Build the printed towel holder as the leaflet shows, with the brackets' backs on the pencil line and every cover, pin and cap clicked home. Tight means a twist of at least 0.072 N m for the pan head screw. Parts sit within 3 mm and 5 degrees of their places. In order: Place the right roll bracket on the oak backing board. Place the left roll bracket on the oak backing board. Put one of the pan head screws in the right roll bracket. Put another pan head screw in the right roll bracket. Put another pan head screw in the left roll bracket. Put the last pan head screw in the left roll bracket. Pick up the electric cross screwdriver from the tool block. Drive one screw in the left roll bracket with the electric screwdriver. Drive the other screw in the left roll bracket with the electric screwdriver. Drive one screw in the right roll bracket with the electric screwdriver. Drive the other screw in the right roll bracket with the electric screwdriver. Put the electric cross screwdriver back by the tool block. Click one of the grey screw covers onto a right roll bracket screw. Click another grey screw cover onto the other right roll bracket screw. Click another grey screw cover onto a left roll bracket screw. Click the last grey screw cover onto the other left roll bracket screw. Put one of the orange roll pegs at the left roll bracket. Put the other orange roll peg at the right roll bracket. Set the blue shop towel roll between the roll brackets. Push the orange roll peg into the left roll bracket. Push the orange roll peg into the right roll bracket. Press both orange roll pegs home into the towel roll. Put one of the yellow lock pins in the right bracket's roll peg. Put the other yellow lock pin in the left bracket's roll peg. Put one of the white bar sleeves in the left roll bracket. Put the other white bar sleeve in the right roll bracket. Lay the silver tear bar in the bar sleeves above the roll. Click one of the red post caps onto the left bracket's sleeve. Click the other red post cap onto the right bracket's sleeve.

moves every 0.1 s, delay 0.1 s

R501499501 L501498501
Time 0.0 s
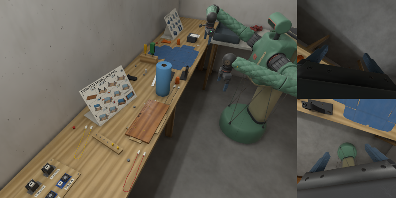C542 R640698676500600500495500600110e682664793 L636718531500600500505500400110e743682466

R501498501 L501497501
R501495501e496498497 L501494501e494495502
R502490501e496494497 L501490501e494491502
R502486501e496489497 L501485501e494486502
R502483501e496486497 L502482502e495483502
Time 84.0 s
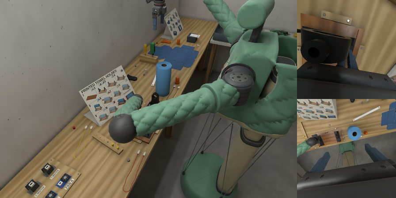C542 R518619566500600500544500590110e612585648 L476763474492598484410500544008e477646373

L501500500500500500509
hold
hold
hold
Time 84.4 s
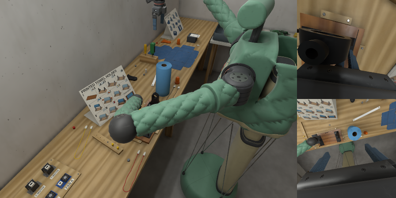C542 R518619566500600500544500590110e612585648 L476763474492598485410500544017e477646373

hold
hold
L500488500500499500500
L496477501500497500500
L484470504500492500500
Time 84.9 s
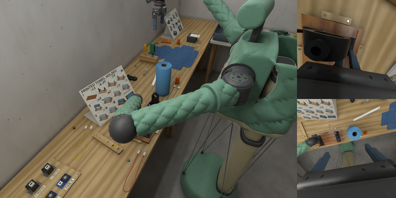C542 R518619566500600500544500590110e612585648 L475759474492598484409500542017e477644372

L472470505500487500500
L462473498500483500500
L458478488500482500500
L458485475500481500500e505495488
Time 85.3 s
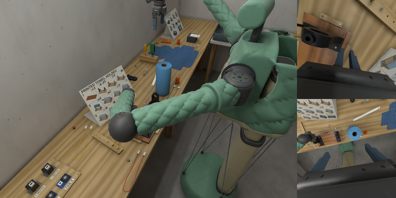C542 R518619566500600500544500590110e612585648 L460748473496598483402500521017e479640369

L461493466500482500500e507497484
L465501461500482500500e508503483
L468507459500482500500e507506486
L471511460500482501500e506508489
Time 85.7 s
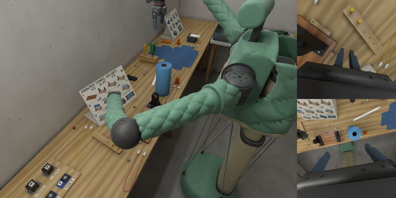C542 R518619566500600500544500590110e612585648 L445749458502599483400501494017e483640359

L472513463500483501500e504508493
L477513471500486500500
L481512477499489500500
L487507485499493501500
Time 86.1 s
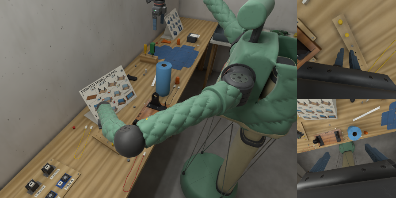C542 R518619566500600500544500590110e612586648 L434755445505598484404501473017e486642355

L492504490500495501500
L497501495
hold
hold
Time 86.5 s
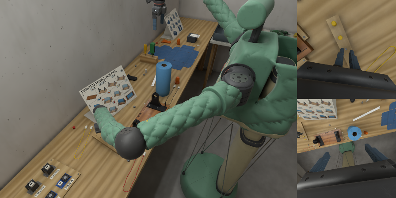C542 R518619566500600500544500590110e612585648 L431756442505599484405500469017e486643354

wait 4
L502498501
hold
L501498501
hold
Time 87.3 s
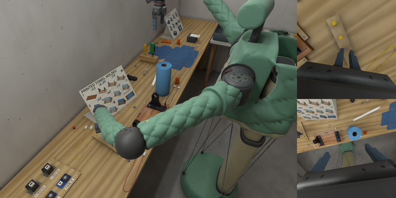C542 R518619566500600500544500590110e612585648 L431756442505599484405500469017e486643354

hold
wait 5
L502506500
L502515500
L502518500
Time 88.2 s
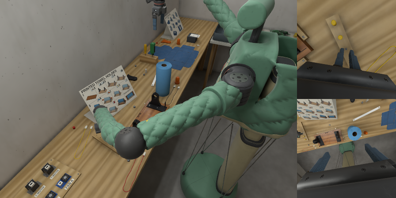C542 R518619566500600500544500590110e612585648 L431759442505599484405500469017e486644355

L501515500
L502511500e494506512
L502508500e493503513
Le495504510
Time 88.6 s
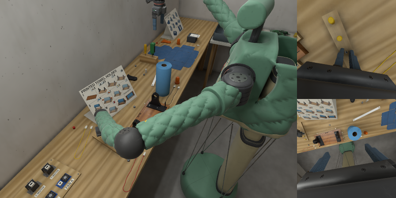C542 R518619566500600500544500590110e612585648 L431765442505599484405500469017e485646357

L501500500
L501498500
hold
L502498501500500500496
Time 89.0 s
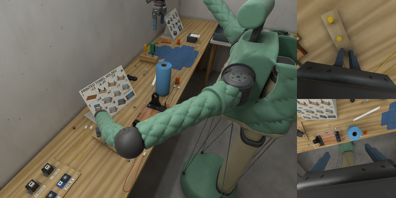C542 R518619566500600500544500590110e612585648 L431766442505599484405500469017e485647357

hold
hold
L501498500499500500497
hold
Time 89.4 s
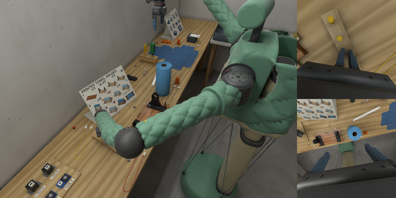C542 R518619566500600500544500590110e612585648 L431766442506598483405500469010e485647357

L501498500500500500497
hold
hold
hold
hold
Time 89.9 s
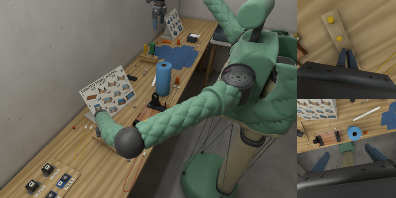C542 R518619566500600500544500590110e612585648 L431766442506598484405500469008e485647357

L502489501
L502479504
L505474513500503500500
L510474524500506500500
L516475533500510500500e488493522
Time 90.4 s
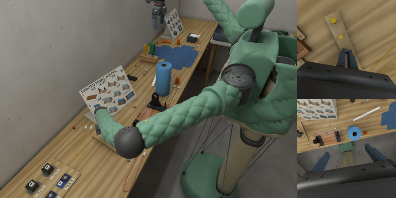C542 R518619566500600500544500590110e612585648 L432758446505598483404500472008e484644357

L522474540500513500500e487490524
L528477541500514500500e487491525
L535482539500515500500
L540486535500516500500
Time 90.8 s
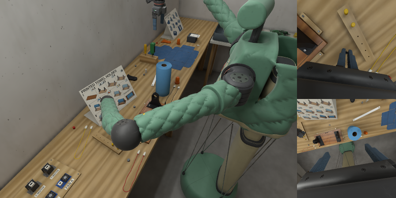C542 R518619566500600500544500590110e612586648 L442749462502599483401500490008e481639364

L543490530500516500500
L547495526500515500500e491500521
L550500522500515500500
L552504517500516500500
